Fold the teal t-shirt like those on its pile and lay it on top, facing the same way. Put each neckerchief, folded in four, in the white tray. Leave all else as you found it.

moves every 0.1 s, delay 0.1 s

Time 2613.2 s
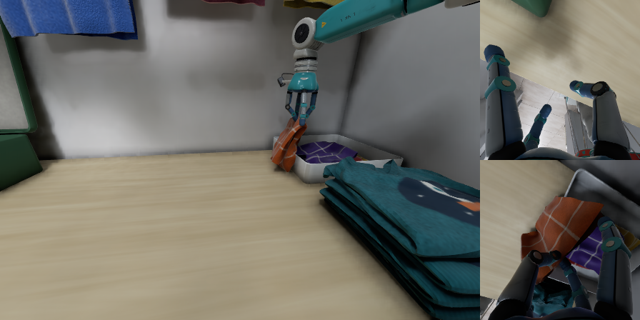C522 R547520385500600500598500482000t500493622i575500622m500506622r425500622e585458324 L389507271501600500518500598044t500529623i594500611m500471623r404500608e364459202 E475522

R511500500
R508499500500499500500
R504499500
hold
hold
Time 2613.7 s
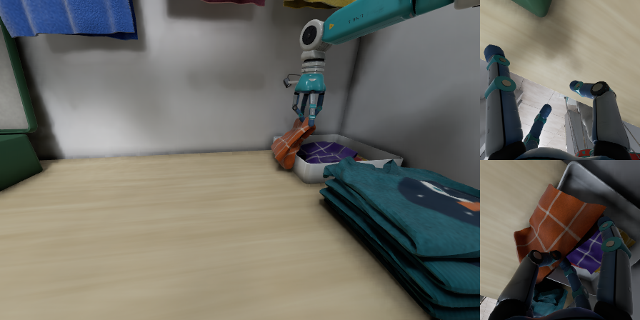C522 R552521386500600499599500485000t500493622i575500622m500506622r425500622e587458323 L389507271501600500518500598044t500529623i594500611m500471623r404500608e364459202 E475522

hold
R502500499501499500500
R504502500501498500500
R508504500500497500500
R510505500500496500500
R511507501500496500500
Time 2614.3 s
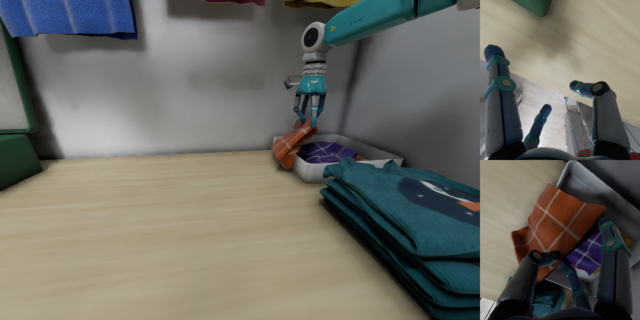C522 R554522386500600500599500488000t500493622i575500622m500506622r425500622e589459323 L389507271501600500518500598044t500529623i594500611m500471623r404500608e364459202 E475522

R511508501500496500500
R511508501500496500500
R512507501500495500500
R512507501500495500500
R512507501500496500500
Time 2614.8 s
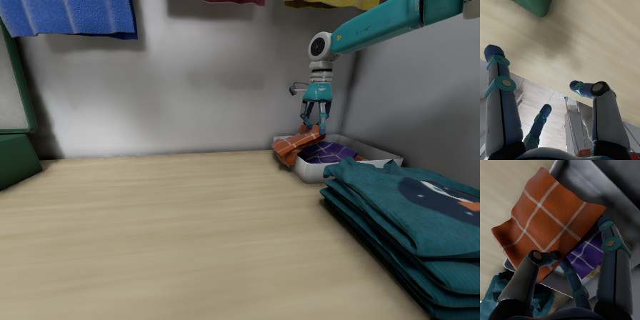C522 R560527387500600500600500497000t500493622i575500622m500506622r425500622e591461322 L389507271501600500518500598044t500529623i594500611m500471623r404500608e364459202 E475522

R512508500500496500500
R512508501501497500500
R512508501501497500500
R512508501500497499500
R512507501500497500500
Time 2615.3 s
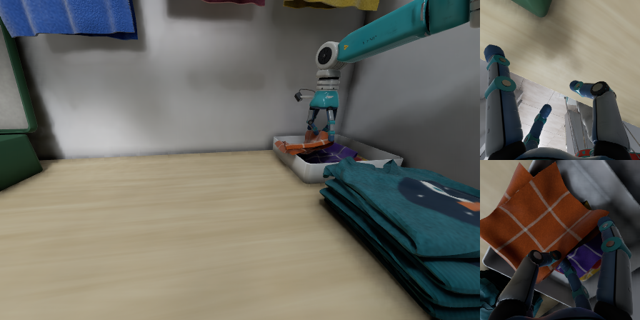C522 R566532388500600500600500504000t500493622i575500622m500506622r425500622e594464322 L389507271501600500518500598044t500529623i594500611m500471623r404500608e364459202 E475522

R512507501500496500500
R512507501500497500500
R512507501500497500500
R512507501
R513507500500498500500
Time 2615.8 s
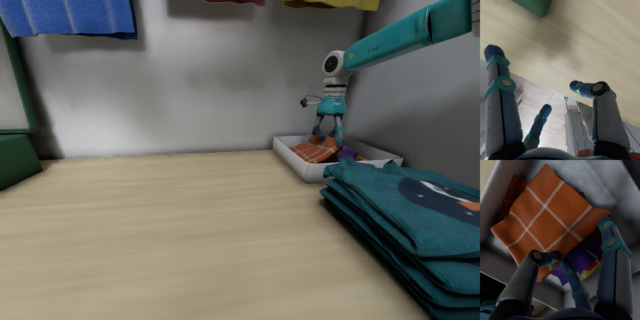C522 R573537389500600500600500510000t500493622i575500622m500506622r425500622e595467322 L389507271501600500518500598044t500529623i594500611m500471623r404500608e364459202 E475522

R513506501
R513505501500499500500
R512505501500499500500
R511504501501499500500
R508503500
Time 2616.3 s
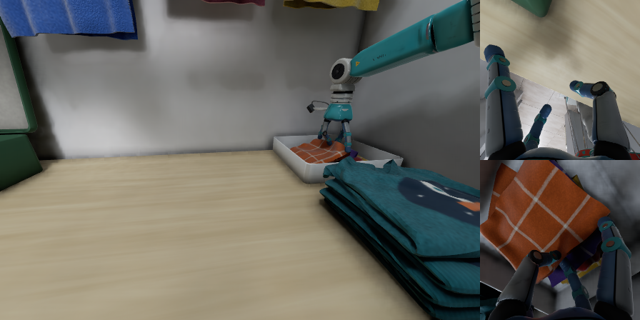C522 R580541390500600500599500512000t500493622i575500622m500506622r425500622e596470321 L389507271501600500518500598044t500529623i594500611m500471623r404500608e364459202 E475522

R506502500500499500500
hold
hold
R501498499
hold
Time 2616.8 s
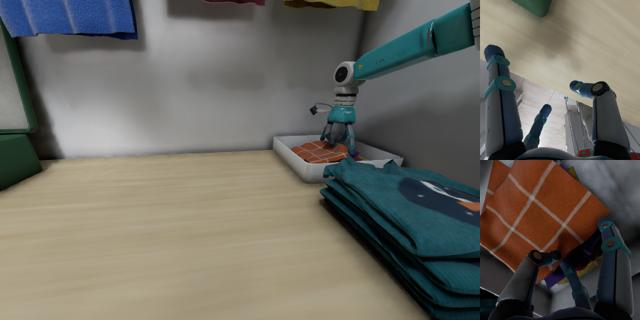C522 R582543390500600500599500514000t500493622i575500622m500506622r425500622e597471321 L389507271501600500518500598044t500529623i594500611m500471623r404500608e364459202 E475522

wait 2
R500499499
R500501499
R501502500
R501503500
R501503499
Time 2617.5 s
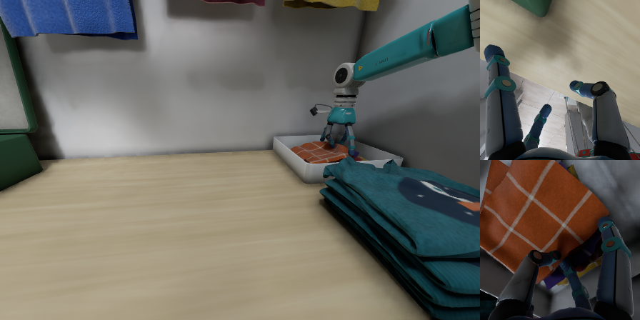C522 R583543390500600500599500514000t500493622i575500622m500506622r425500622e597471321 L389507271501600500518500598044t500529623i594500611m500471623r404500608e364459202 E475522

R501503499
R501502499
R501501499
R501500499
hold
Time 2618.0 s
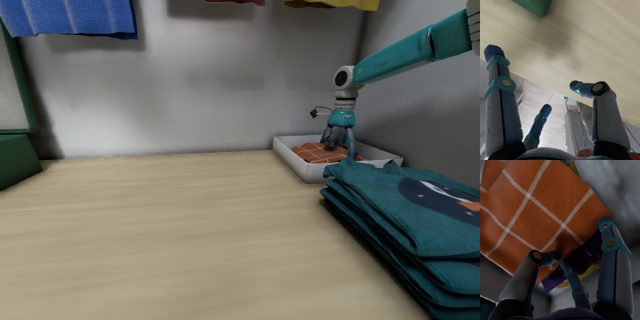C522 R583545390500600500599500514000t500493622i575500622m500506622r425500622e597472321 L389507271501600500518500598044t500529623i594500611m500471623r404500608e364459202 E475522

hold
Rt500524481m500468470
Rt500515488i506500497m500477481r494500497
R501499500t500497498i512500494m500500496r487500493
Rt500483501i516500491m500517501r484500490
Rt500481502m500521502r486500490
Rt500484502i509500493m500519503r490500492
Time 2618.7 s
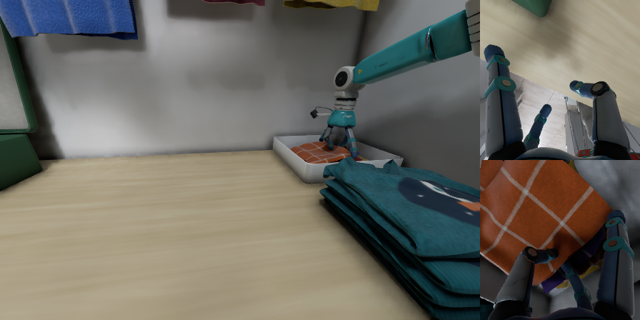C522 R583546390500600500599500514016t500484622i589500615m500513621r412500615e596473321 L389507271501600500518500598044t500529623i594500611m500471623r404500608e364459202 E475522

Rt500494501m500509502
hold
Rt500501500i503500497
R501498499
Ri503500497
R502498500i502500498
R502498500i502500498
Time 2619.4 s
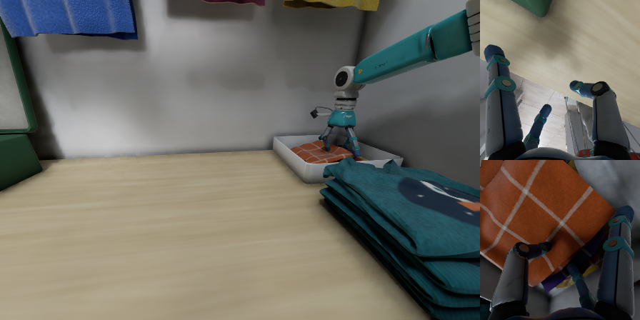C522 R583545390500600500599500514039t500474623i593500612m500526623r404500609e597473321 L389507271501600500518500598044t500529623i594500611m500471623r404500608e364459202 E475522

R502498499
R502498499i504500496
R502498500
R502498500
R502498499
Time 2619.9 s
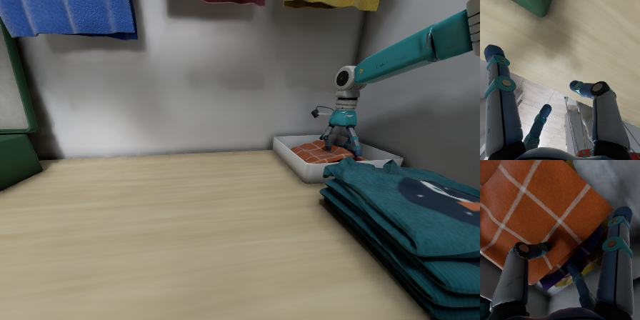C522 R584545391500600500599500514039t500474623i592500612m500526623r404500609e597473321 L389507271501600500518500598044t500529623i594500611m500471623r404500608e364459202 E475522

R503498499
hold
R502499500
hold
hold
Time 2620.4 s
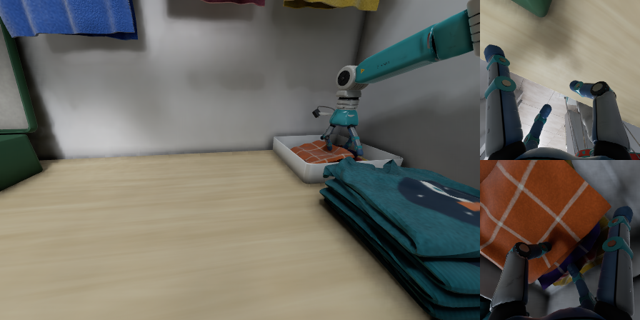C522 R585545391500600500599500514039t500474623i592500612m500526623r404500609e597473321 L389507271501600500518500598044t500529623i594500611m500471623r404500608e364459202 E475522

hold
R501494499t500498500m500502500
R502489499t500497500
R502484499m500502500
R501481499t500499500
R500478499e500486499 Le500500500
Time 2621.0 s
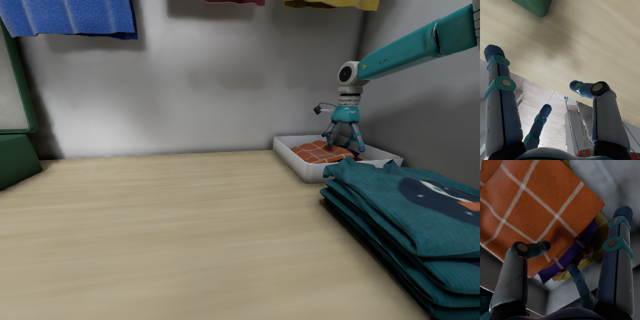C522 R586541391500600500599500514043t500471623i592500612m500528624r404500609e598471321 L389507271501600500518500598044t500529623i594500611m500471623r404500608e364459202 E475522

R499476499
R495475498
R492476497
R489477496
R487478495
